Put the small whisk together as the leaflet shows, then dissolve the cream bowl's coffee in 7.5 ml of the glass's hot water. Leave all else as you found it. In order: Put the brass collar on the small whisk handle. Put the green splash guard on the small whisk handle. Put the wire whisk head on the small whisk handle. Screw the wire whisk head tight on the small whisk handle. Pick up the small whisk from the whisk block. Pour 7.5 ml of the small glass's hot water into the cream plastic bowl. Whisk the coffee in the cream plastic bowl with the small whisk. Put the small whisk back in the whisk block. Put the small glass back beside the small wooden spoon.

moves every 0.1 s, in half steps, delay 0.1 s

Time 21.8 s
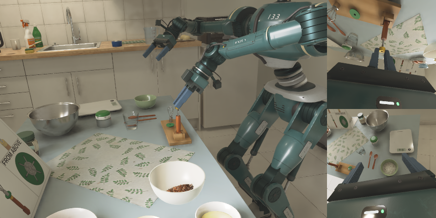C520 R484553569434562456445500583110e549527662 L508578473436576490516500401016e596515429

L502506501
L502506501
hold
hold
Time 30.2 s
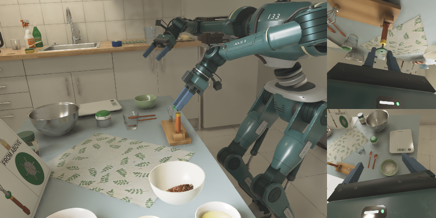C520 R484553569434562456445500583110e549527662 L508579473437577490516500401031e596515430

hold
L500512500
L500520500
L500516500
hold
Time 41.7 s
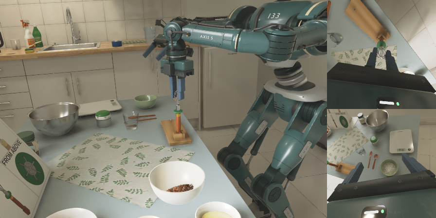C520 R484553569434562456445500583110e549526662 L510571473500600500551500414024e579526444

L500502500501600498500
L500502500501594498500e501490498
L500502500500558500500
L500502500500518500500
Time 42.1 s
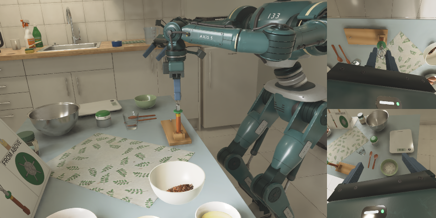C520 R484553569434562456445500583110e549526662 L510571473500600500482500402024e579525444

hold
hold
L500502500500500500510
hold
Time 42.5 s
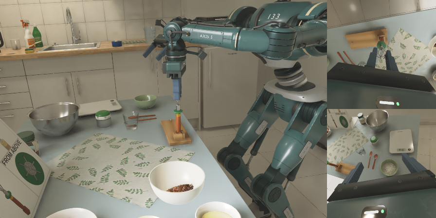C520 R484553569434562456445500583110e549526662 L510571473500600501478501402026e579525444

hold
hold
L500500500499492502500
L500500500499454502500
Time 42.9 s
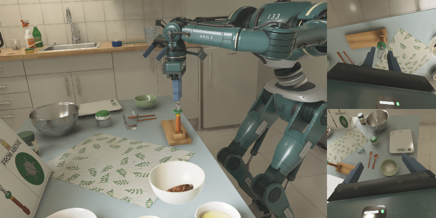C520 R484553569434562456445500583110e549526662 L510571473500600500481500402034e579525444

L500500500500416500500
L500500500500400500500
L500500500500394500500
L500500500500394500500
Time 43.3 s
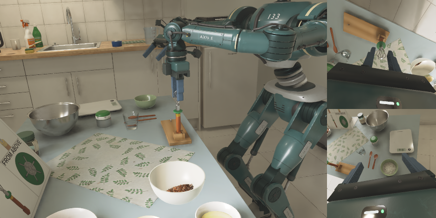C520 R484553569434562456445500583110e549526662 L510571473500600500550500413034e579526444

L500500500500394500500e500496500
L500500500500396500500
L500500500499394502500
L500500500500396500500
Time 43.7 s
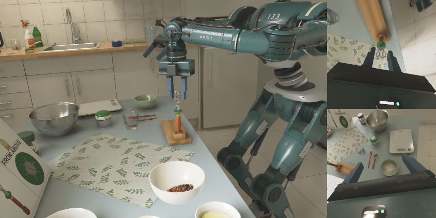C520 R484553569434562456445500583110e549526662 L510571473500600500597500476034e579527444

L500500500500396500500
L500500500500396500500
L500500500500396500500e500498500
L500500500499394502500
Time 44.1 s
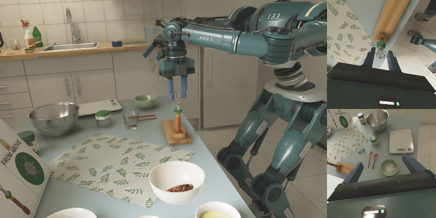C520 R484553569434562456445500583110e549526662 L510571473500600500584500554034e578527445

L500500500499396502500
L500500500502394501500
L500500500502396501500
L500500500500396500500e499502502
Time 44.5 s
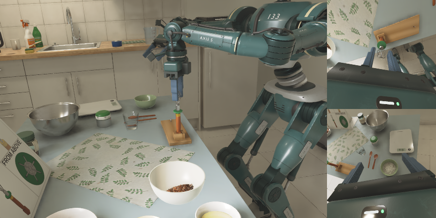C520 R484553569434562456445500583110e549526662 L510571473500600500520500598034e579529445

L500500500500396500500
L500500500500394500500
L500502500500396500500
L500500500500396500500e499504502
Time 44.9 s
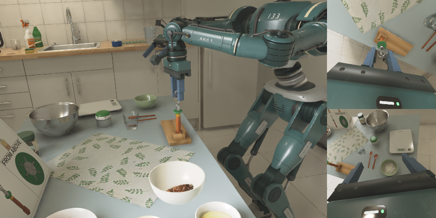C520 R484553569434562456445500583110e549526662 L510571473500600500443500582034e578530445

L500500500500396500500
L500500500499396502500
L500500500499396502500e500502500
L500500500502396501500
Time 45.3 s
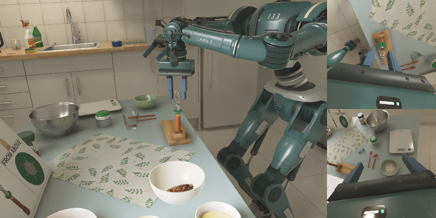C520 R484553569434562456445500583110e549526662 L510571473500600500401500517034e578531445

L500500500502402501500
L500500500500440500500
hold
hold
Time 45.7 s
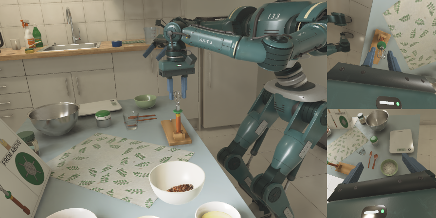C520 R484553569434562456445500583110e549526662 L510571473500600500405500469034e578532446

L500500500500500500500
hold
L500500500500500500487
hold
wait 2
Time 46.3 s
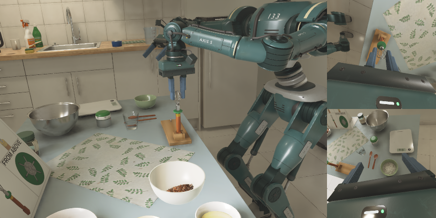C520 R484553569434562456445500583110e549526662 L510571473500600500405500469024e578532446

L500500500500508500500
L500500500500546500500
L500500500500584500496
L500500500500600500500e499488497
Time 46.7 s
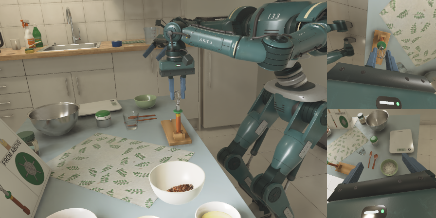C520 R484553569434562456445500583110e549526662 L510571473500600500400500502024e578532446

L500500500500604500500
L500500500500604500500
L500502500498606499500
L500502500498604499500
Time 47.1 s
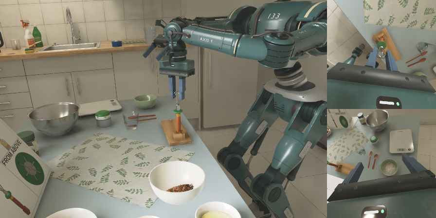C520 R484553569434562456445500583110e549526662 L510571473500600500433500574024e578530445

L500502500501604498500e502488497
L500502500501606498500
L500500500501606498500
L500500500500604500500
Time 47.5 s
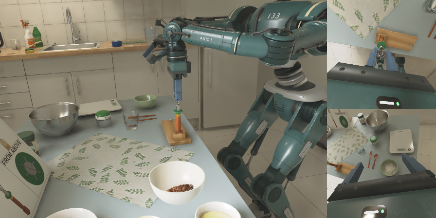C520 R484553569434562456445500583110e549526662 L510571473500600500507500600024e578529445

L500502500500604500500
L500502500500604500500
L500502500498606499500e501490498
L500502500498604499500
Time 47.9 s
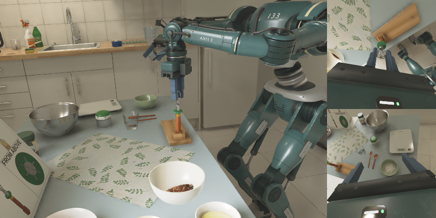C520 R484553569434562456445500583110e549526662 L510571473500600500576500564024e579528444

L500502500501604498500
L500502500501606498500
L500502500500604500500
L500502500500604500500
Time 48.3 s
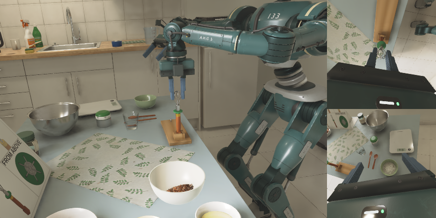C520 R484553569434562456445500583110e549526662 L510571473500600500599500490024e579527444

L500502500500604500500e502490497
L500502500498606499500
L501502498498606499500
L500502500501604498500
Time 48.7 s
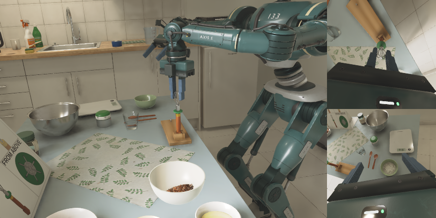C520 R484553569434562456445500583110e549526662 L510571473500600500561500421024e579526444

L500500500501604498500
L500500500500604500500
L500502500500598500500e501494498
L500500500500560500500
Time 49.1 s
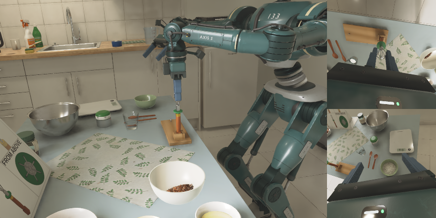C520 R484553569434562456445500583110e549526662 L510571473500600500489500401024e579525444

L500500500500520500500
hold
hold
L500500500500500500510
hold
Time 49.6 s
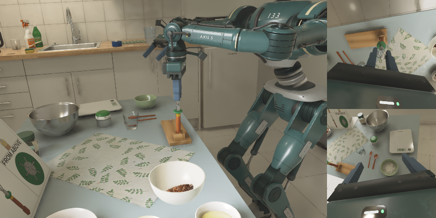C520 R484553569435562456445500583110e549526662 L510571473500600500480500402024e579525444

hold
hold
L500500500500476500500
L500500500500434500500
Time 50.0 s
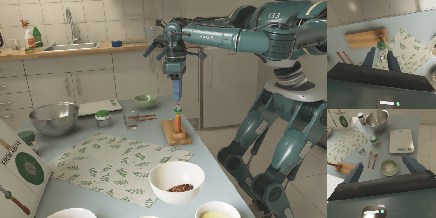C520 R484553569434562456445500583110e549526662 L510571473500600500482500402034e579525444

L500502500500404500500
L500500500500396500500
L500500500500396500500e500500500
L500500500500396500500
